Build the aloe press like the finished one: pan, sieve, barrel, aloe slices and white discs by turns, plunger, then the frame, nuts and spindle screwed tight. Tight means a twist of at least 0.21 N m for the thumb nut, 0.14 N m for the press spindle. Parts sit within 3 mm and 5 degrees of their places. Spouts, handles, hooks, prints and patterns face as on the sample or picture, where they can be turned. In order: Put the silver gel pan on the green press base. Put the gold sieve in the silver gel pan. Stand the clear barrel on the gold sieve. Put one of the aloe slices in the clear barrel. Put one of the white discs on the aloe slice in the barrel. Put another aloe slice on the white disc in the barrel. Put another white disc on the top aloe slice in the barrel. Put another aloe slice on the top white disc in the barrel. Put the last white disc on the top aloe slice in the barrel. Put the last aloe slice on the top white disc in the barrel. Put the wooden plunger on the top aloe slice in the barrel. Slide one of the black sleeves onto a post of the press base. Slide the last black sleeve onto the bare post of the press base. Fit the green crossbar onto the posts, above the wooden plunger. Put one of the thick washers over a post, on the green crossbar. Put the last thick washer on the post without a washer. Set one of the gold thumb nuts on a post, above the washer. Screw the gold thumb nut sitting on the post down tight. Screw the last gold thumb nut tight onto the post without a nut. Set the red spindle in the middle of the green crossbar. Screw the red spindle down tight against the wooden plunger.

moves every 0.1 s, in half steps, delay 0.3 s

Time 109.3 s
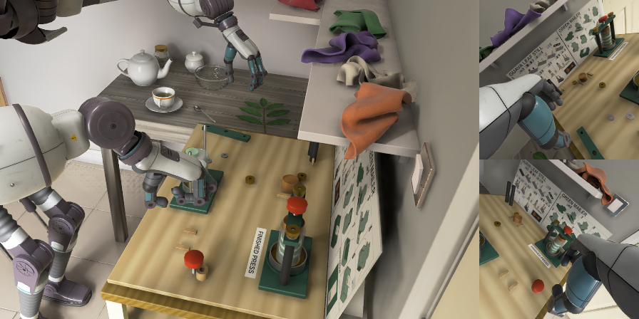C536 R479657415502600501599497512029t524524634i525592635m508554593e354610351 L513656566502600499416503554063t521484653i534400655m509401654e422610674

Lt500513498i494490497m501511466
Lm501501487
Lm501501495
hold
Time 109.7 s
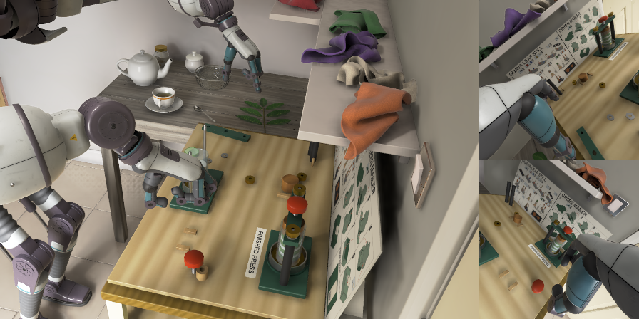C536 R479657415502600501599498512029t524524634i525592635m508554593e354610351 L513656566502600499416503554078t521508654i525377655m508443608e422610674

L497504497500504500500t500496501i500504501
L490514492500510500500t500492501i500507501m500500499
L480526486500518500500t500490501i500509501
L471538480500526500500t500490500i500507499
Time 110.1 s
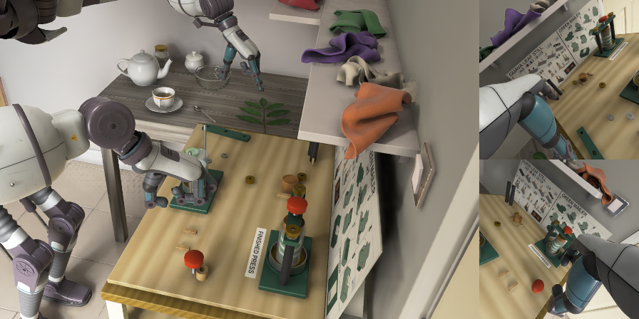C536 R479657415502600501599498512029t524524634i525592635m508554593e354610351 L513656566502600499416503554085t521514652i522372653m509446594e422610674

L461546474500532500500t500490500i500504498
L458550470500534500500t500490500
L458550470498536502500t500489500i499504499
L458552470498536502500t500490497i499507500
